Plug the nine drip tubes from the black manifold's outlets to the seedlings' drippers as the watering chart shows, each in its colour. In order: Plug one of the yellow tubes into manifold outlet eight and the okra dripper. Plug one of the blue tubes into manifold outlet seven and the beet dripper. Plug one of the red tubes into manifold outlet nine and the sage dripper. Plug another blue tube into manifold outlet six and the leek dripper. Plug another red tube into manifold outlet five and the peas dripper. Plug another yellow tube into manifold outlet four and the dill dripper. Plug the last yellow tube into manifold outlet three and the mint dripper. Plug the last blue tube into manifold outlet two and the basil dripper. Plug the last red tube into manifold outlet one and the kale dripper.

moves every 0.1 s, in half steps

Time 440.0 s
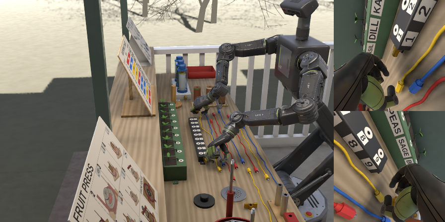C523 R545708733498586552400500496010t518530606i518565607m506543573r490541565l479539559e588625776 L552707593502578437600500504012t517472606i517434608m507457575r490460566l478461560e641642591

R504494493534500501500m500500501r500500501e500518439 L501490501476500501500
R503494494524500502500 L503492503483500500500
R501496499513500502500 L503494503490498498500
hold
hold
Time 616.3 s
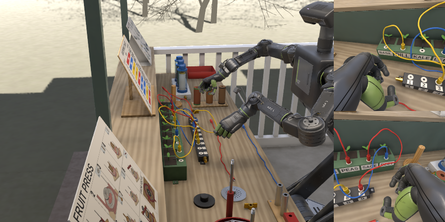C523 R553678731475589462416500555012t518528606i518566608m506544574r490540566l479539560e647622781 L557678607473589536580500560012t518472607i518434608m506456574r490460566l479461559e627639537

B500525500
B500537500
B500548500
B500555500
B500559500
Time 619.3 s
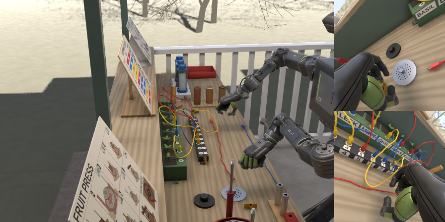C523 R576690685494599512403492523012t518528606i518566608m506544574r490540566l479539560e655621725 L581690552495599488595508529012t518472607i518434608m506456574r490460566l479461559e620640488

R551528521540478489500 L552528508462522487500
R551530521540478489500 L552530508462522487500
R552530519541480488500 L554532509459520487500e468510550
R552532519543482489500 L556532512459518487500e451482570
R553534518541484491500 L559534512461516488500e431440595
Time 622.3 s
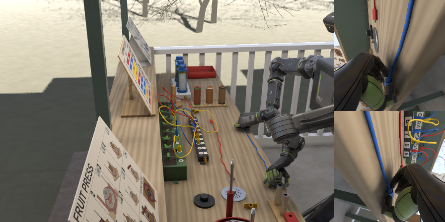C523 R602715701495567574400498495008t517530605i518562607m506544574r490540566l479539560e651634722 L610715554504567426600501506008t516470606i518437607m506456574r490460566l479461559e601637539

Rt501502500i500497499 Lt501497499i500503499
Rt502511496i502490495m500500498r500501498l500500498 Lt502488495i502511495m500500498r500500498l500500498
Rt503519491i504483490m500500497r500500497 Lt503480491i503517491m500500497r500500497
Rt503520490i504481489m500500497l501500497 Lt503481490i504519489l500500497
Ri504481490m500500497r500500497 L507512502501500496500t503483491i503519490m500500497r500500497
Rt503516492m500500497r500500497l501500498 Li499517492m501500497r500500497l501499498
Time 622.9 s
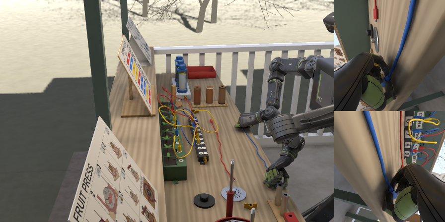C523 R603715701495567574400498495001t517536604i518561606m506544571r490540563l479539557e651634722 L610715554504567426600501507000t518463604i519439605m506456571r490460563l479461557e601637539

Rm500500497l500500498 L507510499m501500497r500500497l501499498
R506504497m500500497r500500497l500500498 L506506497i503518491m500500497r500500497l501499498
R506490497 L504492499i503518490m500500497r500500497l500500498
R506472497i504481489m500500497r500501497l500501498 L506474500e494478506
R503458494t501514491i503483489m500500497r500501497l500501498 L504460501t501487492i502516491m500500497r500499497l500500498e491462514
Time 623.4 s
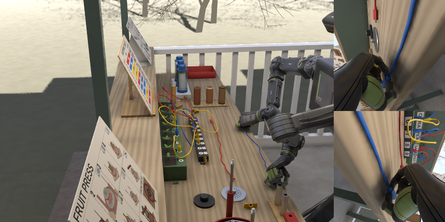C523 R603714700496567574400500495000t519536605i518560607m506544567r490540559l479539554e652632723 L610713554505567426600499507000t519462604i520439606m506456566r491460559l479460554e600635539

R503458492t500510494i503487493l500501498 L503458503t500491494i501512493m500500497l500500498e493462513
R503472497t499506496i501491495m500500497r500501497l500501498 L501474501t499495497i501508496e496478504
Rt499505497i499493496m500501498r500501498 Lt499496498m500499498r499499499l500499498e499492504
R500496497i497493496l500501499 Li501507497l500499499
Rm500501500r499502500 Lt500492497i502509496r499498499
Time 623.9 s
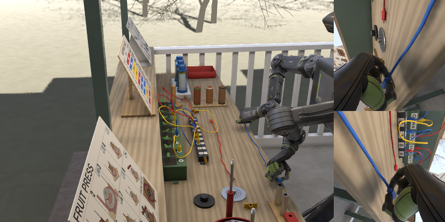C523 R604707700496567574400500495002t517535605i519559607m506544562r490542556l478541551e654630723 L610707555505567426600499507002t518464605i518440606m506455562r490459556l478459551e599629540

L501498499
hold
R494490500494500500500 L494492497506500500500
R479474498482502498500t501509496i502491496 L482480498516502502500
R466456497469502500500 L469466497525502503500
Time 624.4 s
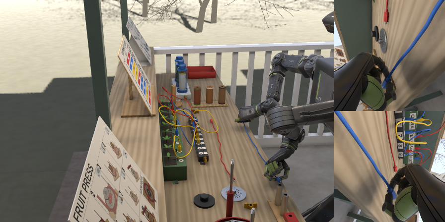C523 R601705700497572570400500495002t517535605i519559607m506545563r489543556l478542551e656627724 L608705555505571429600499506002t517464605i519440607m506455562r490457556l478459551e599626537

R455442494458502499500 L460456497534502501500
R449434491452504499500t501510496i501490495 L453450495538502502500
R449432482452504499500 L453446492540502503500
R451430475450506501500t502512494i501488493 L455446488541500502500
R452426465450508501500t501510495i500490494 L456444484541500502500e544442393
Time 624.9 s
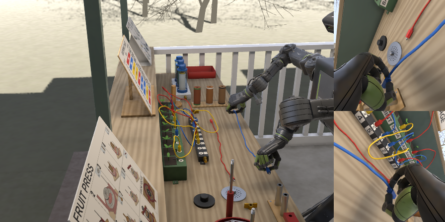C523 R589691696499592538400500499002t518535605i520559607m506545563r489543556l478542551e666616727 L597694555503589455600499504002t517464605i519440607m506455562r490457556l478459551e602609512

R453424454452510502500t501509496i500490495 L458442480540498503500e554448398
R450426445455514502500i501491495 L462438475540496503500t499492496i501509496
R437436441460518502500 L462438470538494505500
R419452439466522505500 L458442465535490505500
R406466441474524505500e401518476 L447450465533488502500i501510495
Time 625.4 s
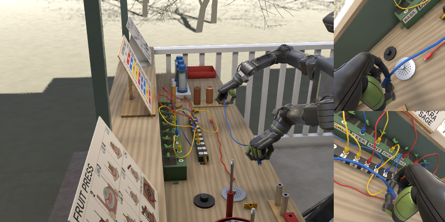C523 R572673681499600497401499513002t518535606i519559607m506545563r489543556l478542551e655618725 L585679550501599490600500508001t516464605i519440607m506455562r490457556l478459551e621600485

R398478443480528505500e394516466 L433458465528486503500
R396484442483532505500t501510495i502490495e393520456 L423468466524484505500
R403488432484536507500t501512494i502488493e395522446 L417478469518484505500
R422486422486540508500t501515492i502486491e402518439 L416486470515482504500t501491496i502511494
R446486416487542510500t502517491i502484490e412514435 L414488472513480504500
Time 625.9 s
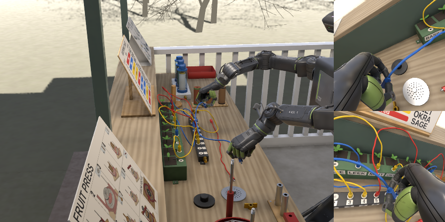C523 R543668660489597479411500545002t518535605i519559607m506545563r489543556l478542551e627623712 L562670541497599514597500524001t515464605i518440607m506455562r490457556l478459551e627600478

R468488409487544510500t502518489i503482488e422512434 L417488475513478504500
R482492404487544510500t503520488i503480487 L425488478514474506500t502488494i503513492
R487494401489542511500 L441486482514468509500t502486493i503515491
R489500397489536511500 L459488489515464510500t502484491i503516489e483506514
R488506389490528513500 L477490494515464510500t502485492i500515490e487502513
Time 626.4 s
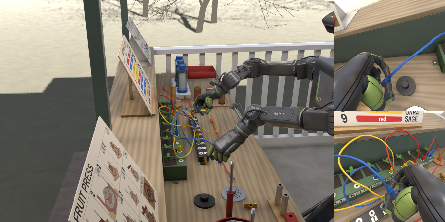C523 R535666633471593475435500576001t518536606i518558608m506545563r489543556l478542551e607627691 L543667536486596525587500549001t515464605i520441607m506455562r490457556l478459551e623602482

R486512385491522511500 L490490496514464512500t502490495i500511493r500499499l500499499
R486518382491516511500e457522389 L503490494515466513500t502492497i500509495
R486520380491512511500t501518489i504482488e466518388 L513488493517468514500
R485524381493510513500i504481487e478520388 L523498492517472517500i502510494l500500501
R483524382491508514500t502520488e486520385 L527510496519478520500
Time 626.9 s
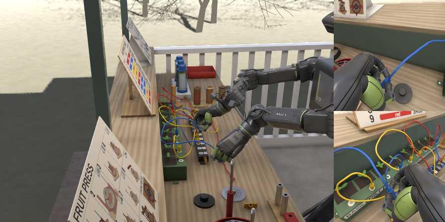C523 R530672601458587474447500585001t518536605i518558608m506545563r489543556l478542551e596633661 L543665534465588531568500574001t515464605i518441607m506455562r490457555l478458550e624604480

R478530394488508520500e497524394 L523520506521486522500
R470542412484508527500i504480486e507534410 L512528516517494520500
R463552436481508535500e514540425 L504530524514498517500
R455558457478508541500 L502528528511500514500
R455554477480506539500 L502520525507500510500
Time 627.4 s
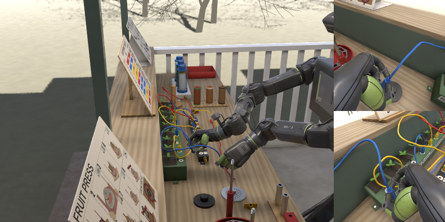C523 R520684577434568467455500589001t518536606i519559608m506545563r489543556l478542551e598642637 L545672539449575541562500578001t515464605i518441607m506455562r490457555l478458551e625613479

R458546496483506531500 L503516520504500504500
R463530516488504520500 L501510518
R471514533496500510500 L501508518
R478502538t501518489i504482487 L501506516
R485500531t500513493i503485491m500501499r500501499 L501504513
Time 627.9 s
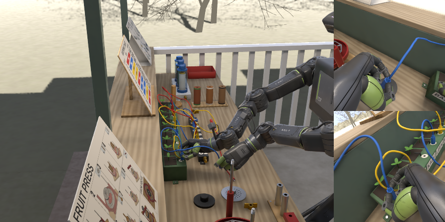C523 R510691581424553463457500590001t518536606i518559608m506545563r489543556l478542551e601647634 L545676543447574543562500578001t515464605i518441607m506455562r490457555l478458551e622617481

R493498518t499509496i502489494l500501499 L501500510
R497498508t499508496i502490494
Rt500508496
Rm500499501l501499500
L501498501
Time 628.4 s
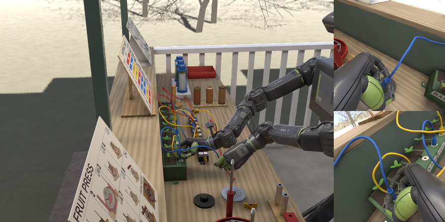C523 R509691583424553463457500590002t517535606i518558608m506546562r490544555l478543550e601647635 L545676544447573543562499578001t515464605i518441607m506455562r490457555l478458551e621617482

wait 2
R503496506 L501498504
R501498507
hold
R503498503
hold
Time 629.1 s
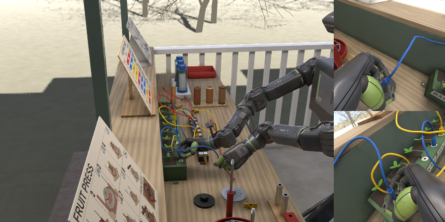C523 R509691584424553463457500590002t517535606i518558608m506545563r490544555l478542550e601647636 L544677545447574543562500578001t515464605i518441607m506455562r490457555l478458551e621617482

hold
R506496503
R508494503
R506500503
R503506503
R503510500507500502500
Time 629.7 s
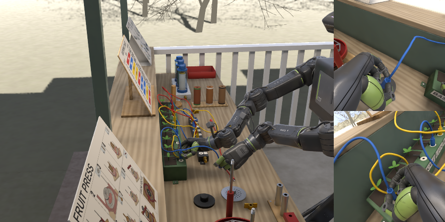C523 R509691584424553463457500590002t517535606i518558608m506545563r490544555l478542550e601648637 L545677545447574543562500578001t515464605i518441607m506455562r490457555l478458551e621617482

R504510499513500504500
R504506499508500503500e507512482
Rt500511495i502488493r500499501l500500501
Rt501513494i503487492
R503502500500500500500t501515492i504485490
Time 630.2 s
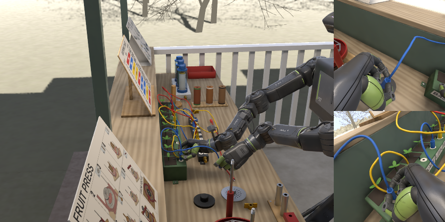C523 R509693584423554467457494590002t518535606i518558607m506545563r490543556l478542551e602649634 L545677545447574543562500578001t515464605i518441607m506455562r490457555l478458551e621617482

Rt501518490i504482488
R503504500504500499500t502520488i505480486
R503506500508500500500
R504510501510502502500
R506514500508502503500
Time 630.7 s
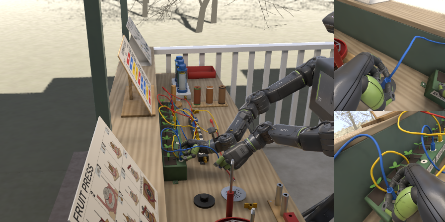C523 R509693583422555469457489590001t518535605i518558607m506545563r490543556l478542551e603649632 L545676545447573543562500578001t515464605i518441607m506455562r490457555l478458551e621617482

R504518501
R506520503501500499500
R506524503
R504526501
R504520501t501520488i504480487
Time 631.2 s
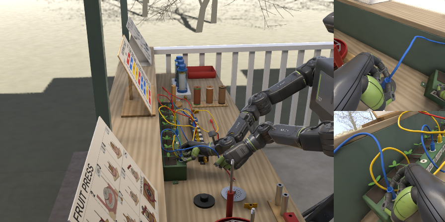C523 R509695584421555472458485589001t520536605i518559607m506545563r490543556l478542551e604650630 L545676545447573543562500578001t515464605i518441607m506455562r490457555l478458551e621617482

R504520501499500499500
hold
L500498503
R504516501
R504508501
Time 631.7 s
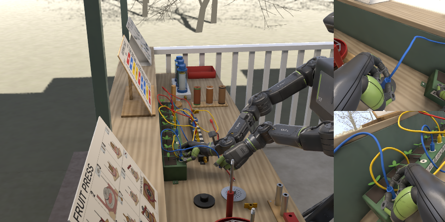C523 R509695584421555472458485589000t520536605i519559607m506545563r490543556l478542551e604650629 L545676545447574543562500578001t515464605i518441607m506455562r490457555l478458551e621617482

R501498501t500519489 Lt501492497i502510493r500500501
R501496501t499513493i502486491m500500503r500500502l501500501
Rt498501499i500498498m500499506r500498506l501499503
Rt498493503i499506500m500499510r500498505l501497506
Rt498491503i498508500m500499508r500498508l501498507
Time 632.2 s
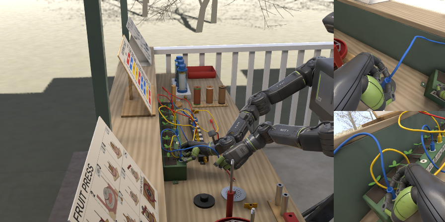C523 R509695583422555472458486589005t518533606i519562607m506543570r490541561l478539555e603650630 L545676545447574543562500578002t515465606i518441607m506455562r490457556l478458551e621617482

Rt498491503i498508500m500500506
Rt499496500i499504501r500500505
Ri500500501l500500501
Rt500501498i500499500r500500502
Rt500501499
R504496504
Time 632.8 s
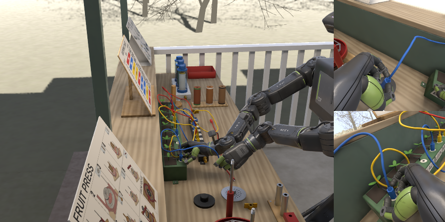C523 R509695583422556472458486589013t517527606i517567608m506544574r490540567l478539559e603650630 L545676545447574543562500578002t515465606i518441607m506455562r490457556l478458551e621617482

R514486509r501500500
R525472515500498500500
R535454519501494496500r500500499
R541438528503488492500e489494583
R542424537506478483500e490480605
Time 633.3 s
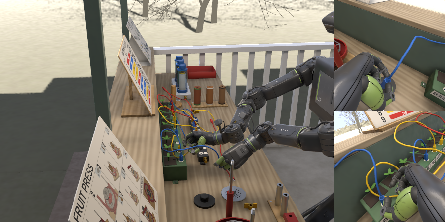C523 R516686587425558469453486587012t517528606i517567608m506544574r490540567l479539559e601650645 L545676545447573543563500578002t515465606i518441607m506455562r490457556l478458551e621617482

R543422550509470478500e491462617
R548440570510470479500e502460620
R555468586510476479500e518470619
R557490593510480482500e529478611
R555500594509484483500e539480607
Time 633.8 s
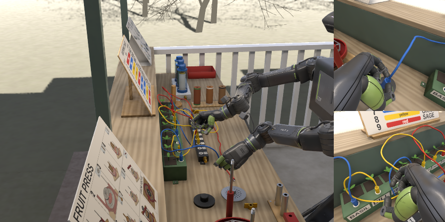C523 R532675609448575460431491572012t517528606i517567608m506544574r490540567l479539559e604641677 L545676545447574543563500578002t515465606i518441607m506455562r490457556l478458551e621617482

R554504596509486483500e546478603
R554504596509486486500e554474598
R554504596509486486500e561472591
R555504594509486483500e568468587
R555504594509484483500e574468579
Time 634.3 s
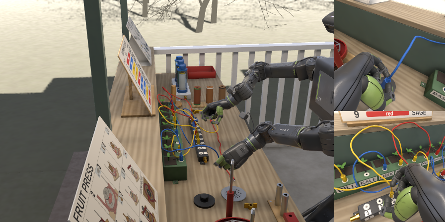C523 R547677635465585460421496562012t517528606i517567608m506544574r490540567l479539559e619634703 L545676545447574543563500578002t515465606i518441607m506455562r490457556l478458551e621617482

R554504590509486486500e575468569
R544504574506490489500e564470552
R530502551504492490500
R517500526
hold
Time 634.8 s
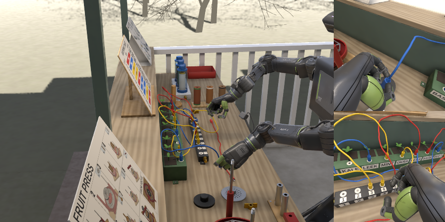C523 R556678650475589462417500555012t517528606i517567608m506544574r490540567l479539559e634627716 L545676545447574542562500578002t515465606i518441607m506455562r490457556l478458551e621617482

hold
hold
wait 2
R501498499
R501498496
hold
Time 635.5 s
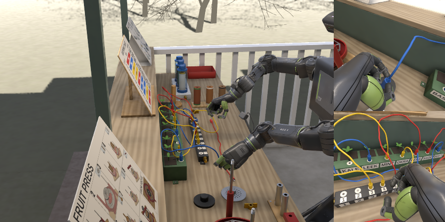C523 R556678649475589462417500556012t517528606i517567608m506544574r490540567l479539559e634628716 L545676545447574543562500578002t515465606i518441607m506455562r490457556l478458551e621617482

hold
hold
B500496500
B500486500
B500472500
L501496510499500501500 B500459500
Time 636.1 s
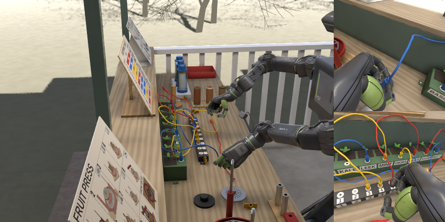C523 R556677654475589463417500555012t517528606i517567608m506544574r490540567l479539559e634628722 L544677549447573543562499578002t515465606i518441607m506455562r490457556l478458551e621617488

B500452500
B500451500
B500456500
B500466500
B500481500
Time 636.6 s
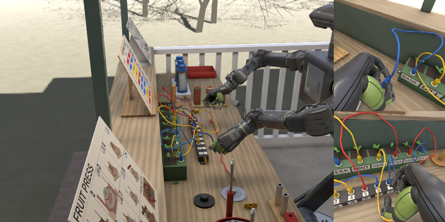C523 R555678681475589462417501556012t517528606i517567608m506544574r490540567l479539559e633628746 L543676576447574542563500578002t515465606i518441607m506455562r490457556l478458551e620617512

hold
hold
hold
hold
R501500510500500500500
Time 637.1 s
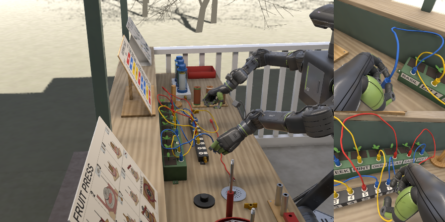C523 R555677680475589462417500556012t517528606i517567608m506544574r490540567l479539559e632628747 L543677575447573543562500578002t515465606i518441607m506455562r490457556l478458551e620617513

hold
hold
hold
hold
L504502524501496504500e487526515
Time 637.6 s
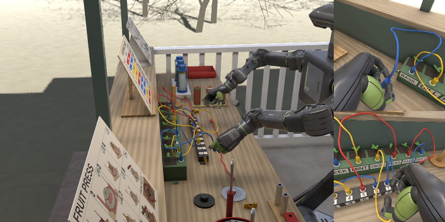C523 R555678681475589462417500555012t517528606i517567608m506544574r490540567l479539559e633628747 L543676576447573542562500578002t515465606i518441607m506455562r490457556l478458551e620617514

L506504555504490507500e471556539
L507510582507484510500t500491496i502511493e461580560
L506512598507482513500t500492496i502510494e461596580
L507512602508482514500t501491496i503511493e467604596
L507512602508480514500e480604606
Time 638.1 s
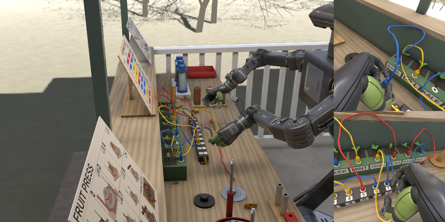C523 R555678681475589462417500555012t517528606i517567608m506544574r490540567l479539559e632628747 L544679598435565538551501586002t514465605i519441607m506455562r490457556l478458551e611639531

L503520598508480514500i502511493e492602616
L497528595508480514500t502489495e507596619
L492540586508482514500t502486494i499513492e519586618
L483548575507484513500t503484492i501515490e518558608
L472554558504488510500t504483490i501517488
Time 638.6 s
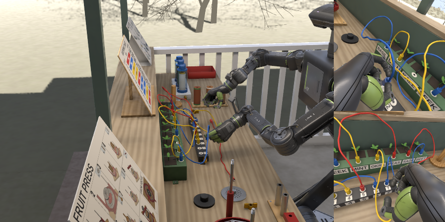C523 R555678681475589462417500555012t517528606i517567608m506544574r490540567l479539559e632628747 L541688623422555529535500594000t513463605i524442607m506455562r490457556l478458551e613662562

L467554540503492506500t505482490
L469544522501498504500i501519486
L474530508i503520485
L486514500t506482490
hold
